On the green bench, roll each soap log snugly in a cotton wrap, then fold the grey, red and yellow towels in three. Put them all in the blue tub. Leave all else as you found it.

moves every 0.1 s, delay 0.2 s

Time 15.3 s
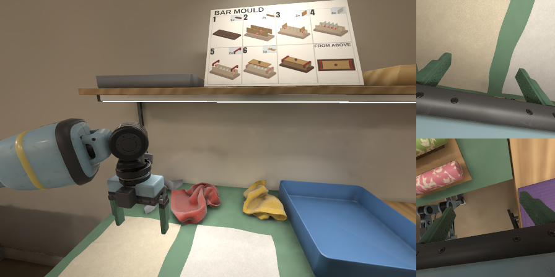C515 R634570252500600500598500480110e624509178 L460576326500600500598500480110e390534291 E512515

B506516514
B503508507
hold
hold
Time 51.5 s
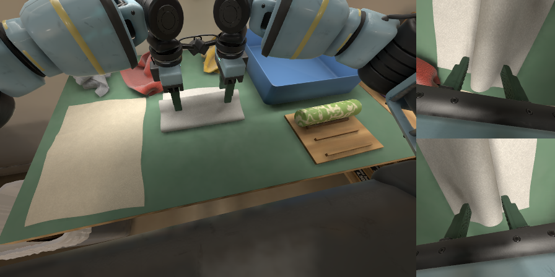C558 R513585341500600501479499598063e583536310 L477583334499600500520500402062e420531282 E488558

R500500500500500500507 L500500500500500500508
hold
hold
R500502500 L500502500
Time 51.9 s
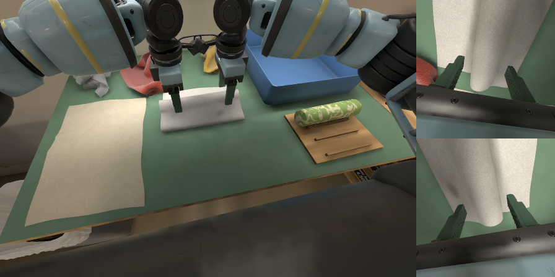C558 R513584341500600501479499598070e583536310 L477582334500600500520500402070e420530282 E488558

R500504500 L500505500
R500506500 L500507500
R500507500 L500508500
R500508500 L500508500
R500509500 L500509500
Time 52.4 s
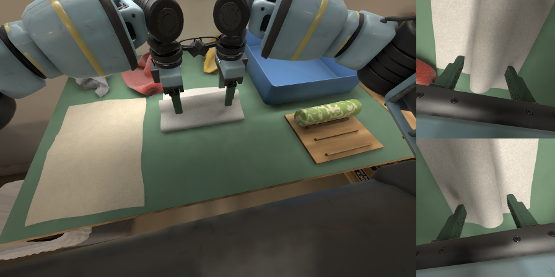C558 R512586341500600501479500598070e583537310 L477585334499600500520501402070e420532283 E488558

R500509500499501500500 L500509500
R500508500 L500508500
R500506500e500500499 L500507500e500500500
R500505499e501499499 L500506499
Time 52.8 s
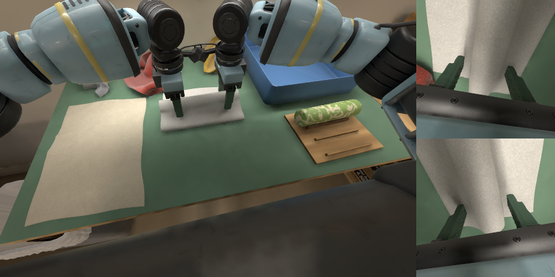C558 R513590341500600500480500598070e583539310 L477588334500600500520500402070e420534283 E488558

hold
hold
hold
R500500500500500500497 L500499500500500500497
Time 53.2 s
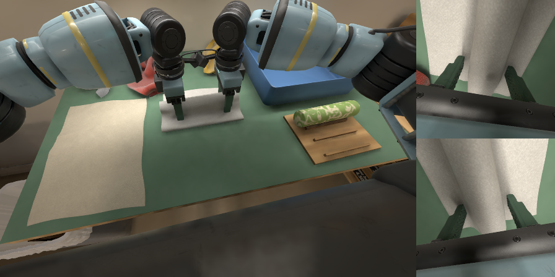C558 R512593341500600500480500598070e583540310 L477591334499600500520500402070e420535283 E488558

hold
L500500500500500500497
R500500500500500500497
L500500500500500500497
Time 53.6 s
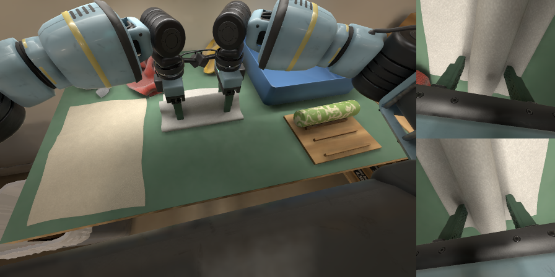C558 R512593341500600500480500598067e583540310 L477591334499600500520500402064e420535283 E488558

R500500500500500500497
L500500500500500500497
R500500500500500500497
L500500500500500500497
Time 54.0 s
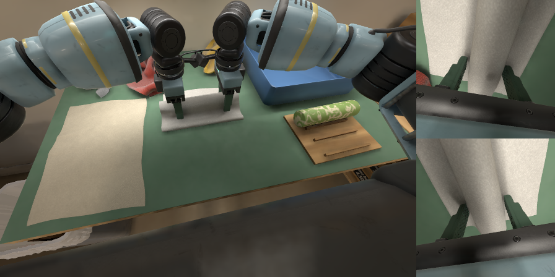C558 R512593341500600500480500598061e583540310 L477591334499600500520500402058e420535283 E488558

R500500500500500500497
L500500500500500500497
R500500500500500500497
L500500500500500500497
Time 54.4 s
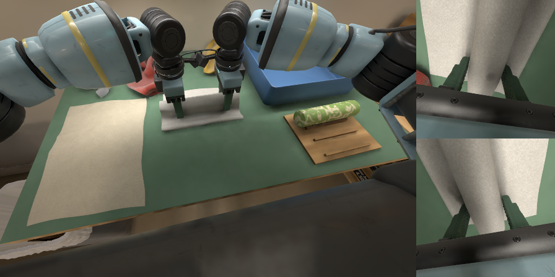C558 R512593341500600500480500598055e583540310 L477591334499600500520500402053e420535283 E488558

R500500501500500500497
hold
hold
R500500500
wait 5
R500496500501500500500 L500497500
R500493499 L501493499501500500500
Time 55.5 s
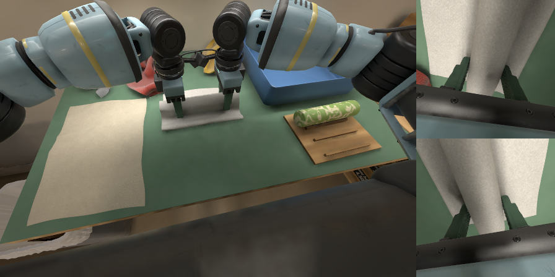C558 R512593341500600500480500598053e583540310 L477591334499600500521500402052e420535283 E488558

R501489497502500501500 L501489497502500500500
R501488496503501501500 L501487495503500501500
R501488495504501501500 L501488495504500501500
R501490494504500501500 L502490494504500501500
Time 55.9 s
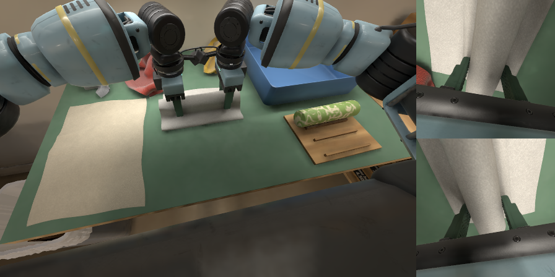C558 R513589340499600503480497598053e585539310 L477587333499600503521503402052e419533282 E488558

R501493493504500501500 L502493492504500501500
R501496491505501501500 L502496491505501501500
R502497490506501501500 L502497490506501501500
R502497489507500501500 L503497488507500501500
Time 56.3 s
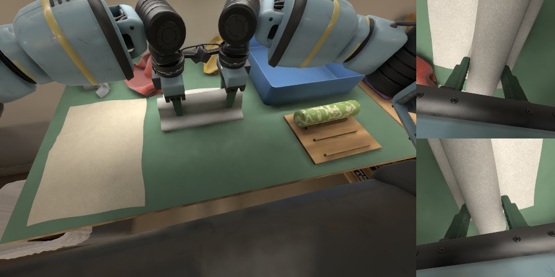C558 R513586337498600509480490597053e588537309 L478584330497599510520510403052e416530281 E488558

R502497487507500501500 L503497486507500501500
R503498486507501502500 L503497486507500501500
R503498486507501502500 L504498486507501501500e495491497
R503499486507500501500 L504499486507501502500e495492497
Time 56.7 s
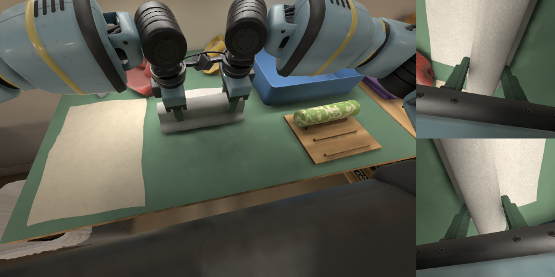C558 R515585332496598520480480596053e593537308 L479583325495598521520521404052e413529280 E488558

R502499487507500501500 L503499486507500502500e497494498
R502499487507501502500e508496497 L503499486506500501500
R502500487507501502500 L503499486507500501500
R502500487508500502500 L503500487507500501500
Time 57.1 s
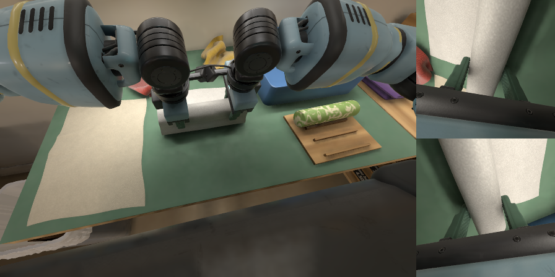C558 R516585326494595530481469593053e597536306 L480583319493595531519532407052e411526279 E488558

R502501487508500501500 L503501487507501501500
R502501487507500501500 L503501487507501502500
R502502488506501502500 L503501487506500502500
R503503488505501502500 L504502487505500501500
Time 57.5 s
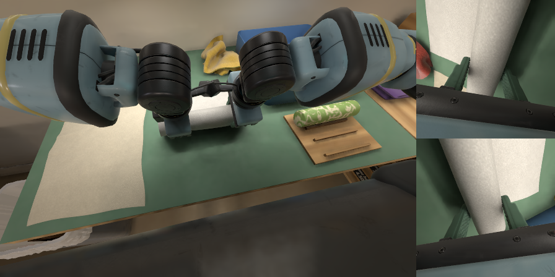C558 R517585320491591541481458589053e599537305 L481584313491590542518543411052e411525279 E488558

R502504489504500501500 L503504488504500500500
R501505490503500500500 L502506489503500500500
R501507491502500500500 L502507491502500501500
R502508492502500501500 L503508492
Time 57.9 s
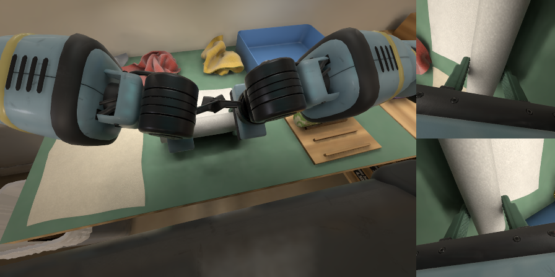C558 R518587315490588547482452586053e599538305 L482586308490587548518549415052e412525279 E488558

R501507494 L502507494501501500500
R500506496501501500500 L501505495
L501503497500500500500
R500501499
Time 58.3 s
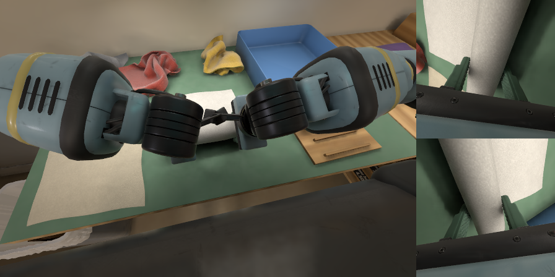C558 R518590312490587549482450585053e599541305 L483589305490586549517550415052e413527280 E488558

hold
hold
hold
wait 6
R499500501496500500500 L500500500497500499500
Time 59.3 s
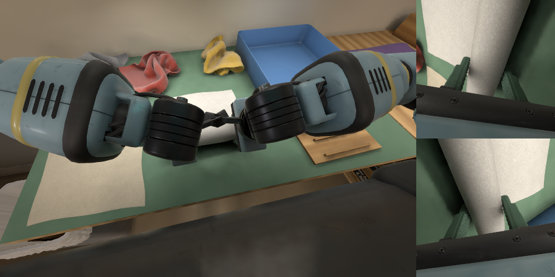C558 R519591312490587549482450585053e599541305 L483589305489587549518550415052e414527280 E488558

R499500502493500499500 L500501501493500498500
R499500502490500498500 L500502502489500498500
R499501502487500498500 L500502503487501498500
R499501503486501498500 L499501503487501497500
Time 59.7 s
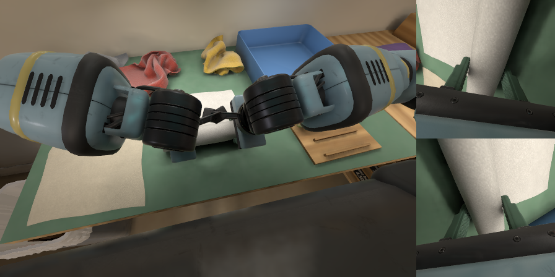C558 R519591313492591540481459589053e599541305 L483590306491591540519541411052e412528280 E488558

R499501503486501498500 L499501503486500497500e497502499
R499501503486500497500e497496502 L500502502485500497500
R499500503485500497500 L500501502485500497500
R499500503484500498500 L499500502485500497500
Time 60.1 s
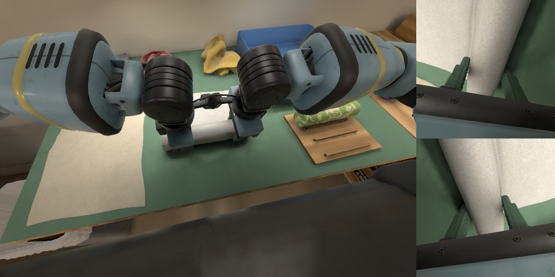C558 R518592314496598520480480596053e598540306 L483590307495598520520520404052e411530279 E488558

R499501503484500498500 L499501502484500497500
R499500503485501497500 L500501503484500497500
R499500503484501497500 L500501502484500497500
R499500502484500497500 L500500502485500496500
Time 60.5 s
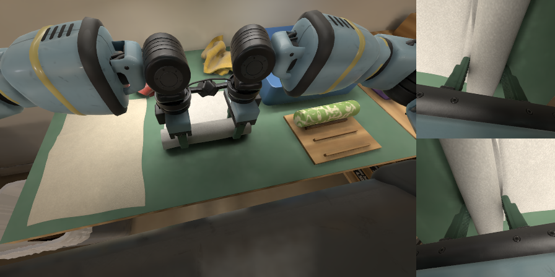C558 R518592315501600496479504598053e594541307 L482591308500600496521496402052e412534280 E488558

R499500503485500497500 L499500502485500496500
R499500503485501497500 L499500503485501497500
R500500503484501497500 L500500503484501497500
R500501503485500497500e485502504 L500500502485500497500
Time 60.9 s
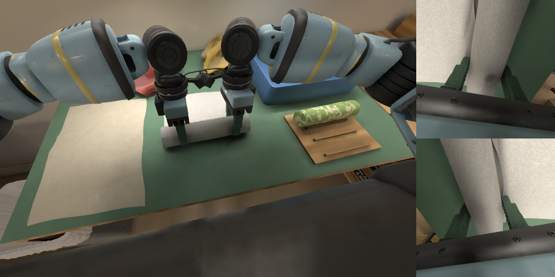C558 R518592316505596472480529594053e589543309 L482591309506596473520472406052e416538281 E488558

R499501503485500497500e484497504 L499501502485500497500
R499501502488501497500e485494504 L499501502488500498500
R500502501490501497500 L500501501491500499500
R500502501 L500503501495500499500
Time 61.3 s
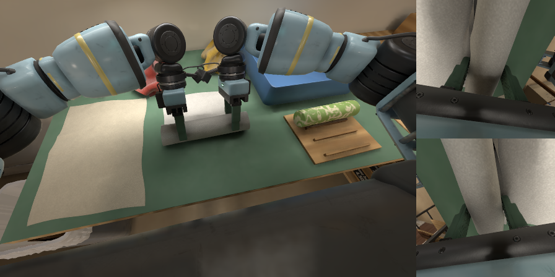C558 R517592318509587452482549585053e582542311 L482590311510587452518451414052e422542283 E488558

R500503500498500499500
L500504500
R500503500
R500503500500501500507 L500504500499500500507
R500502500 L500503500
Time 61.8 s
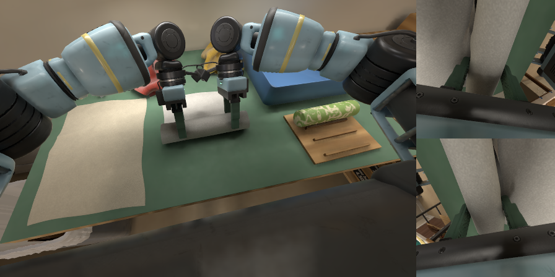C558 R517592318511585448482553583053e580542311 L482590311511585449518448417052e423543284 E488558

R500501500500500499513 L500502500500500501514
R500502502503500500500 L499503502503500501500
R500502503507500501500 L498503503507500502500e493493499
R501502503512500502500 L498503503512500503500
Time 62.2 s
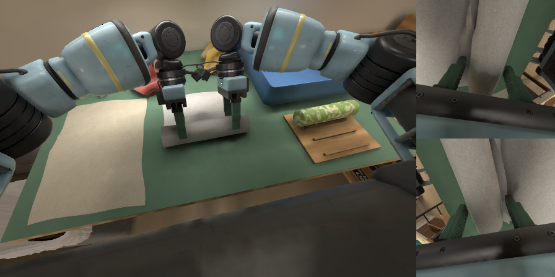C558 R517591318511585448483553583065e580542311 L482589311510585449518447417065e423543284 E488558

R500501502517500503500 L499502502517500503500
R500500500519500504500 L500500501519500504500
R500499500519500504500e519489495 L499499501519500504500
R500500501519500504500 L499499501519500504500e488485496
